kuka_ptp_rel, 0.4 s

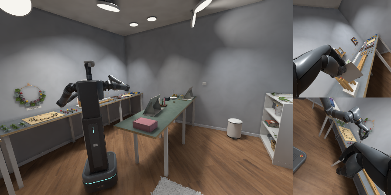R joints 38 65 -13 120 105 -87 -29, 484 -169 388, 2 0 -100, 9 100 0, 25, tips 16 26 124, 25 67 124, 6 68 125, -14 68 121. L joints 19 41 -23 125 4 -57 44, 628 166 385, 61 -9 -79, -78 13 -62, 0, tips 17 -38 123, 24 -50 125, 6 -51 123, -12 -45 120. Torso joints 759. Base. Camera -1604 -262 649, 94 -26 -20, -27 -96 -4

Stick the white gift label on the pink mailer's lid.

R: PTP_REL {A1 -0.10, A2 0.07, A3 0.13, A4 -0.21, A5 0.12, A6 -0.09, A7 -0.26}
R: GRIP(25.4)
L: PTP_REL {A1 0.19, A2 -0.12, A3 -0.15, A4 -0.12, A5 -0.08, A6 -0.10, A7 0.02}
SET_base({forward -57.4, left -1.8, turn_left 3.58})
